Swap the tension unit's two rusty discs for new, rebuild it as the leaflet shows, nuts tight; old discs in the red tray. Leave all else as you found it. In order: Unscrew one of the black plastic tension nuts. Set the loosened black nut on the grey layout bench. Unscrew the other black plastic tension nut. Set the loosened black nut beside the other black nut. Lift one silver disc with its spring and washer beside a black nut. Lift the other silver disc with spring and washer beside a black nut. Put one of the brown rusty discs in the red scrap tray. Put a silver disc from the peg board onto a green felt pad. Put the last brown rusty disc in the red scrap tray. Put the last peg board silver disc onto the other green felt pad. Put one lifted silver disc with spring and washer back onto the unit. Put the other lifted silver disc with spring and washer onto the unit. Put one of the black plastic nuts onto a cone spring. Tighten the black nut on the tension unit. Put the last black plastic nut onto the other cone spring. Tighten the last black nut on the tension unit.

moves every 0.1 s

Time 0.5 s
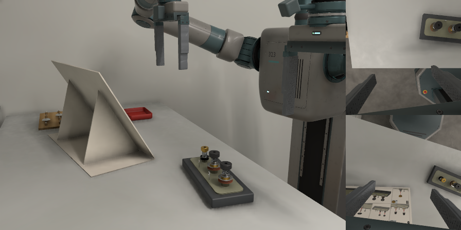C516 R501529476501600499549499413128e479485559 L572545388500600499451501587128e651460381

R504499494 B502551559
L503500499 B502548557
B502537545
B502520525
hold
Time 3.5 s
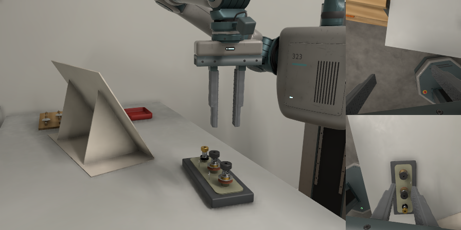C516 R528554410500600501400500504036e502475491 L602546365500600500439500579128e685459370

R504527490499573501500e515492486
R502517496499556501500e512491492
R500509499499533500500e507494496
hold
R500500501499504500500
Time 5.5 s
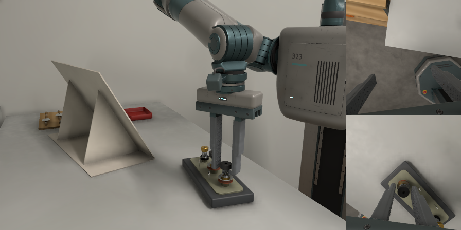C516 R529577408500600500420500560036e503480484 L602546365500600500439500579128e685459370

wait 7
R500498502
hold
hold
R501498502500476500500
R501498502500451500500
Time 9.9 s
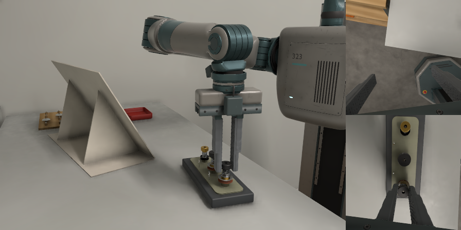C516 R529577408500600500600500510030e493506485 L602546365500600500439500579128e685459370

R501498503500563500500
R501499502500571500500e503490499
R501499502500575500500
R500499501500576500500
R500499501500577500500e505487498
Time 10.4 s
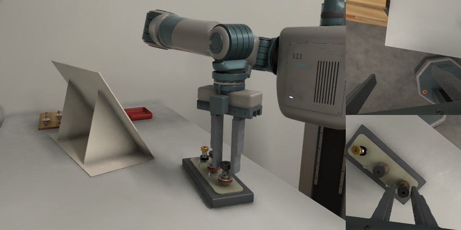C516 R529576408500600500566500425034e494502485 L602546365500600500439500579128e685459370

R500499502500576500500
R500498502499576500500
R500498502499576500500
R500499501499577500500e506484499
R500499501500577500500
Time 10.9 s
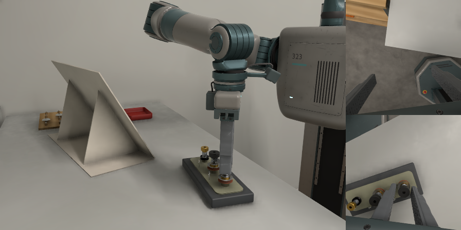C516 R529576408500600500467500406034e495496485 L602546365500600500439500579128e685459370

R500499501500577500500
R500499501499576500500
R501499501499576500500
R500499502499576500500e509481499
R501499502499577500500
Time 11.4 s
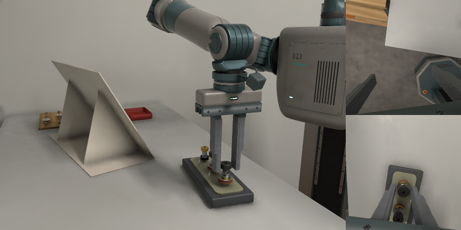C516 R529576408500600500401500483034e498489485 L602546365500600500439500579128e685459370

R500498501500577500500
R500498501500577500500
R500498501500576500500
R500499501499576500500
R500499502499576500500e517477495
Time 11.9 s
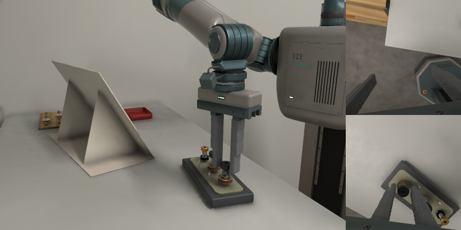C516 R529576408500600500437500578034e503480484 L602546365500600500439500579128e685459370

R500499502499577500500
R500499502500577500500
R500499501500577500500
R500499501500575500500
R500499501500557500500
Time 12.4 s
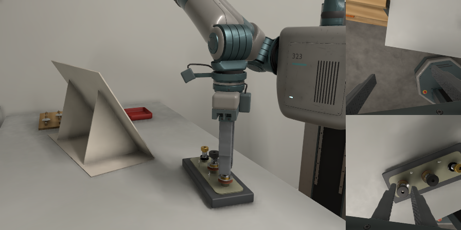C516 R529576408500600500537500593034e511470482 L602546365500600500439500579128e684459370

R500499501500532500466
R500498502500495500500
R500499502500462500500
R500499502500439500500
R500499502500427500500
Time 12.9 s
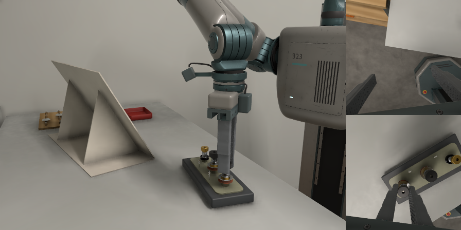C516 R529576408500600500534500594025e511471483 L602546365500600500439500579128e684459370

R500499502500424500500
R500499502500423500500e481526503
R500499502500423500500
R501499502500423500500
R501499502500424500500
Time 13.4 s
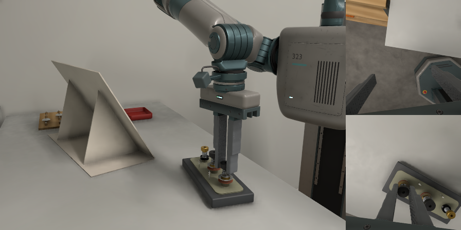C516 R529576408500600499434500575025e503481485 L602546365500600500439500579128e685460370

R500499502501424500500
R500499502501424500500e489522500
R500499502500423500500
R500499502500423500500
R500499502500423500500
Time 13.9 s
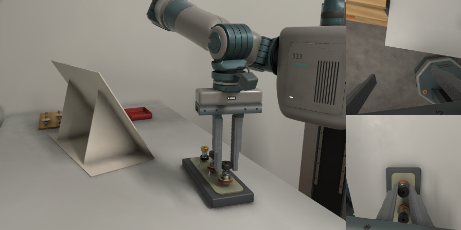C516 R529576408500600500402500479025e498489485 L602546365500600500439500579128e685459370

R500499502500423500500
R501499502500424500500e494517500
R501499502500424500500
R501499502500424500500
R500499502500423500500
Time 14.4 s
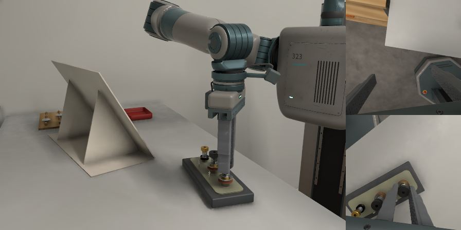C516 R529576408500600500470500405025e495496485 L602546365500600500439500579128e685459370

R500499502500423500500
R500499502500423500500e497513499
R500499502500424500500
R501499502500424500500
R501499502500424500500
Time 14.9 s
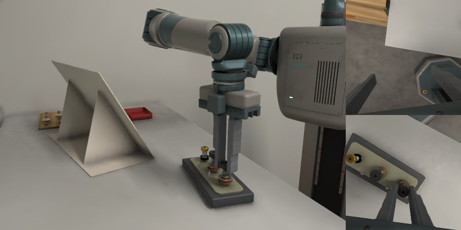C516 R529576408500600500569500428025e494502485 L602546365500600500439500579128e685459370

R501499502500423500500
R501499502500425500500e498511499
R500499502500442500500
R500499502500465500500
hold
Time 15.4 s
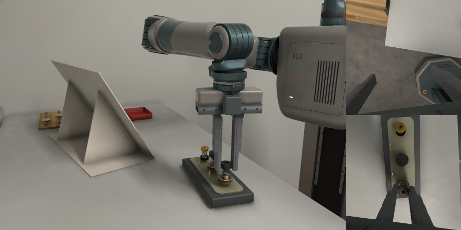C516 R529576408500600500600500509025e493506485 L602546365500600500439500579128e685459370

hold
hold
hold
R501499502500524500515
R501499502500548500509
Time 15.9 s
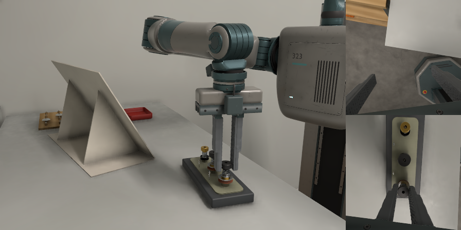C516 R529576408500600500600500510030e493506485 L602546365500600500439500579128e685459370

R501499502500568500500
R501499501499574500500e503489500
R501499501499576500500
R500499501500576500500
R500498501500577500500
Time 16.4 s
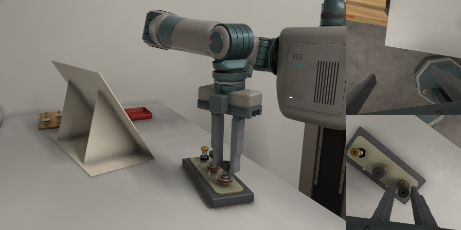C516 R529576408500600500563500422034e494502485 L602546365500600500439500579128e685460370

R500499501500577500500e504488499
R500499501499577500500
R500499501499576500500e505484500
R500499502499576500500
R500498502499576500500
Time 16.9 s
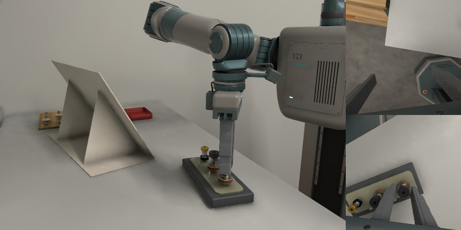C516 R529576408500600500463500407034e496496485 L602546365500600500439500579128e685459370

R500499502500577500500
R500499501500577500500e507484499
R500499501499577500500
R500499501499576500500
R501499502499576500500e510481498
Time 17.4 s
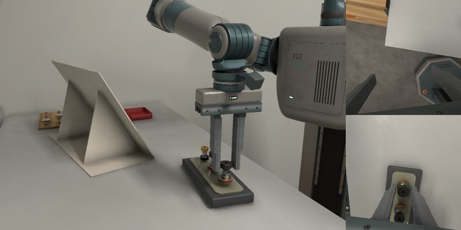C516 R529576408500600500401500487034e498489485 L602546365500600500439500579128e685459370

R501499501500576500500
R500499501500577500500
R500498501500577500500
R500499502499577500500e515477497
R500498502499576500500
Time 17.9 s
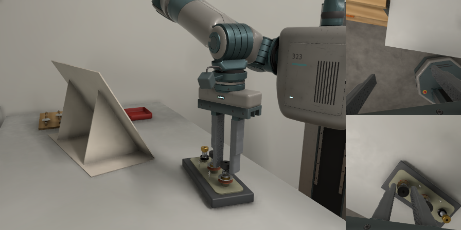C516 R529576408500600500441500581034e503481484 L602546365500600500439500579128e685459370

R500499501499576500500
R500499501500576500500
R500499501500577500500
R500499501500573500500
R500498501500553500500
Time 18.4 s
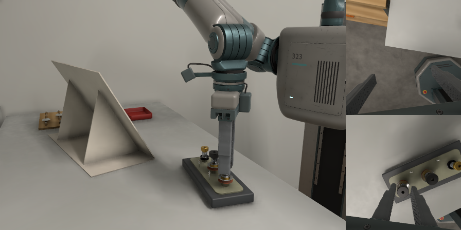C516 R529576408500600500541500591034e511471483 L602546365500600500439500579128e684459370

R500499502500526500466
R500498502500488500500
R500499502500456500500
R501499502500435500500
R501499502500426500500e480525503
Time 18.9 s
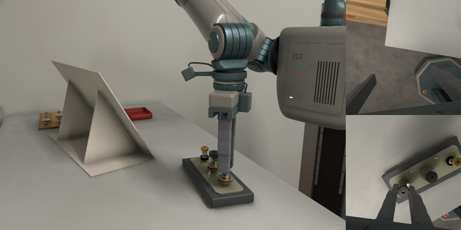C516 R529576408500600500530500596024e510472483 L602546365500600500439500579128e684459370

R501499502500424500500
R501499502500423500500
R501499502500423500500
R501499502500422500500
R501499502501423500500e486525501
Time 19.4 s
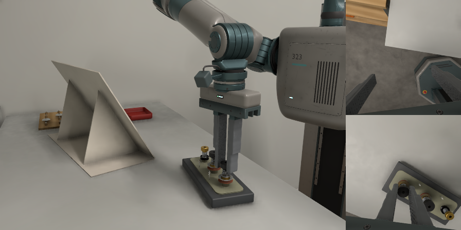C516 R529576408500600499432500573024e502481485 L602546365500600500439500579128e685460370

R501499502501423500500
R501499502501423500500
R500499502501422500500e490522499
R500499503501422500500
R500499503501423500500
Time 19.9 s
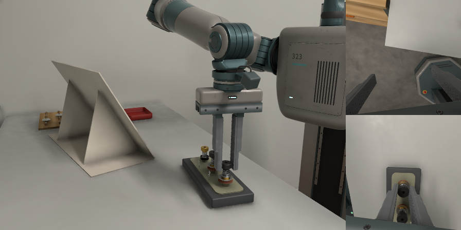C516 R529576408500600500403500475024e498490485 L602546365500600500439500579128e685459370

R500499502500423500500
R500499502500423500500e494519499
R500499502500423500500
R500499502500424500500
R500499502500424500500
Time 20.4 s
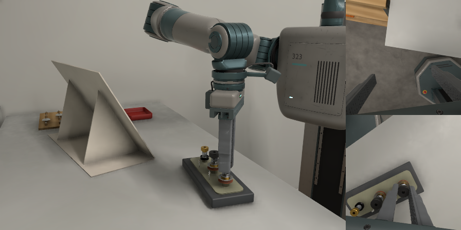C516 R529576408500600500475500403024e495497486 L602546365500600500439500579128e685460370

R500499502500424500500e497514498
R500499502500423500500
R500499502500423501500
R500499502500423501500
R500499502500424501500
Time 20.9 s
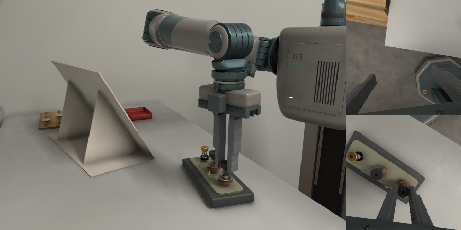C516 R529576408500600500572500431024e493502485 L602546365500600500439500579128e685459370

R500499502500424500500
R500499502500427500500e499510498
R500499502500447500500
R500499502500470500500
hold
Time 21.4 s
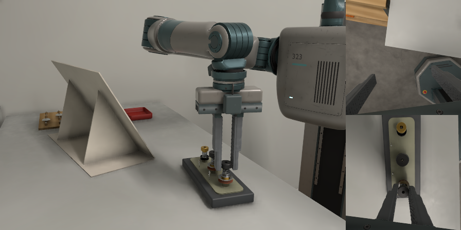C516 R529576408500600500600500510024e493506485 L602546365500600500439500579128e685460370

hold
hold
hold
R500499502500524500514
R500499502500547500510
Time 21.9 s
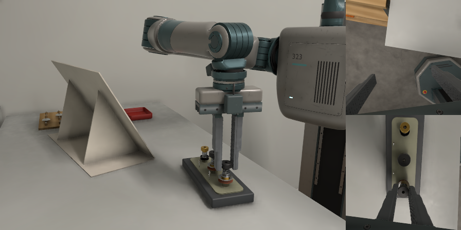C516 R529576408500600500600500509036e493506485 L602546365500600500439500579128e685460370

R501499501500567500500
R501499501500574500500e504490497
R501499501500576500500
R500499501500577500500
R500499501499577500500e503489500
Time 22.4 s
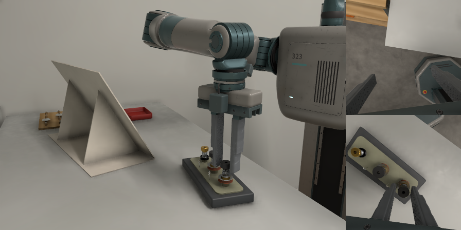C516 R529576408500600500563500422034e494502485 L602546365500600500439500579128e685459370

R500499501499577500500
R500499502499576500500e505485499
R500499501500576500500
R500499502500576499500
R501499501499577500500
